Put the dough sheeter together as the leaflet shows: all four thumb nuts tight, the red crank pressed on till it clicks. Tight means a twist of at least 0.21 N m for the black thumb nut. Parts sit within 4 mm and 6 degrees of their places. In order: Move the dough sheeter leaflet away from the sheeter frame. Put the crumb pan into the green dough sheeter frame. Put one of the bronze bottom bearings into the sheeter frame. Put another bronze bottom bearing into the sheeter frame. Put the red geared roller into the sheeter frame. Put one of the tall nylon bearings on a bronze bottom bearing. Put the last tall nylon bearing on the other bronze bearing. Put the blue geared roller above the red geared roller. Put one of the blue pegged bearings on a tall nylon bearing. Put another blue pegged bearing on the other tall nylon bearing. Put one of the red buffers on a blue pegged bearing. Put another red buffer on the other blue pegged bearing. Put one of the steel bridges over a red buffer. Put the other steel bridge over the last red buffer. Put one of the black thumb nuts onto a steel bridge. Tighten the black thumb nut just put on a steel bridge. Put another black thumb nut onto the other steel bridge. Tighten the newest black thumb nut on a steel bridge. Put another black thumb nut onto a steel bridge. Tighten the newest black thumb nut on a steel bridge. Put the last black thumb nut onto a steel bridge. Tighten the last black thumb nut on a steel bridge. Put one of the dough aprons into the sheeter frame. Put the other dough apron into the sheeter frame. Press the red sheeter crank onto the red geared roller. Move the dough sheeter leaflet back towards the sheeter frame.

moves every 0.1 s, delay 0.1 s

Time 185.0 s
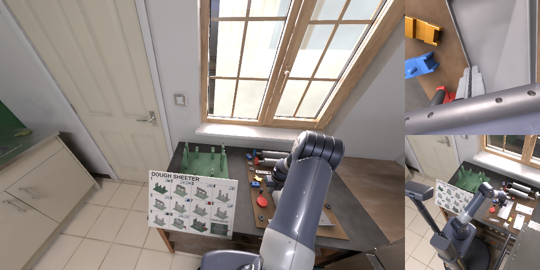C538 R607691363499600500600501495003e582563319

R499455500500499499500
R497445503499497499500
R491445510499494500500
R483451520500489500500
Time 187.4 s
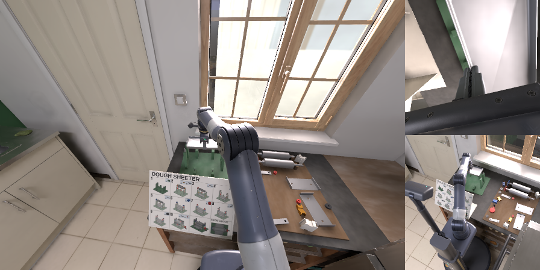C538 R508642403501600500506500600003e528561324

hold
hold
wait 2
R503498499
hold
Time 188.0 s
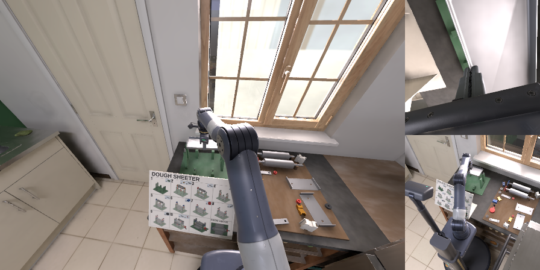C538 R508642403501600500506500600003e528561324

hold
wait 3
R500499499501500500500
R499502499502500500500
R499509500
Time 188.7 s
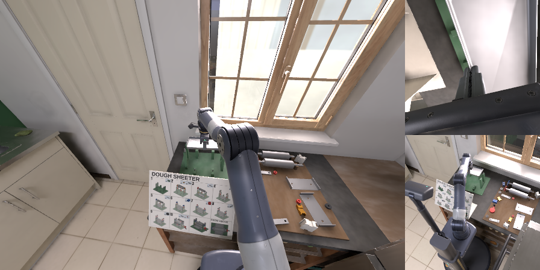C538 R507642403501600501506499600003e528560324

R499516500502500500500
R499524499
R500529498
R501531499
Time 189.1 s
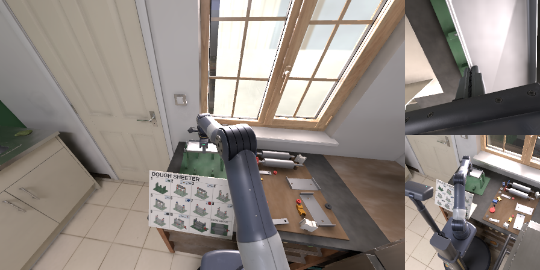C538 R507653403501600502506498600003e527563326

R501530499
R501530499
R501531499
R501532499
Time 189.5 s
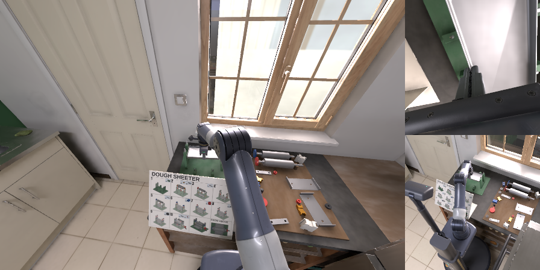C538 R507667403501600502506498600003e526569330

R501531499
R501530499
R501530499
R501530499
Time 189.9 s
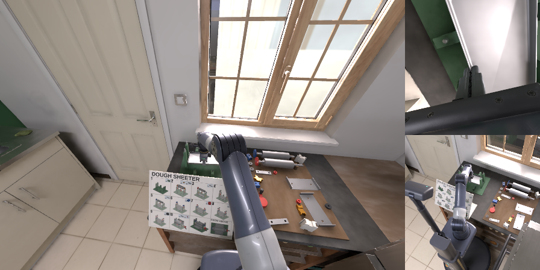C538 R507681403501600502506498600003e525576334

R501529499
R501523499
R501516499
R500508499
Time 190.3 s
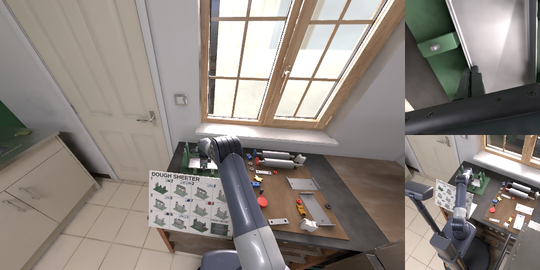C538 R507692403501600502506498600003e524582337

R500503499
hold
hold
R501499499
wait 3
R501498499
hold
hold
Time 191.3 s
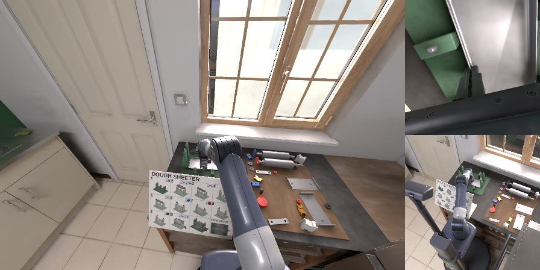C538 R507693403501600502506498600003e524582337

hold
R500499499500500500510
R500499499500500500507
hold
hold
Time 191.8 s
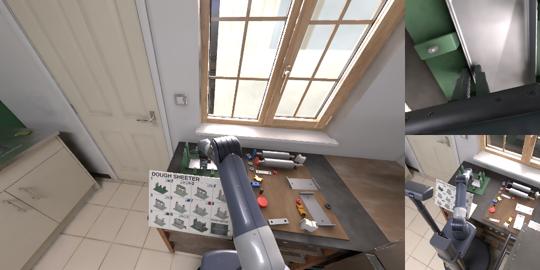C538 R507693403501600502506498600009e524582337

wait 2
R501498499
R501496499
R501490499
R501477499
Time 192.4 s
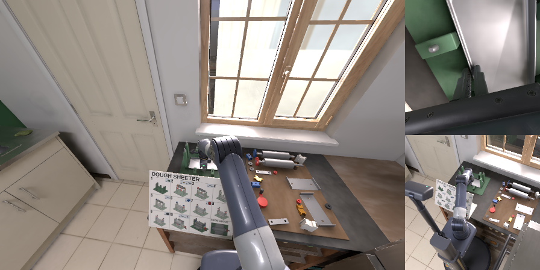C538 R507691403501600502506498600009e524581337

R501463499
R501449499
R500440499
R500436499
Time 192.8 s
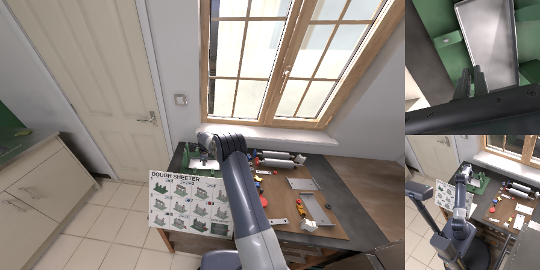C538 R507671403501600502506497600009e526570331

R503436499499500499500
R512444499498502497500
R524456499498504495500
R541471498496506493500
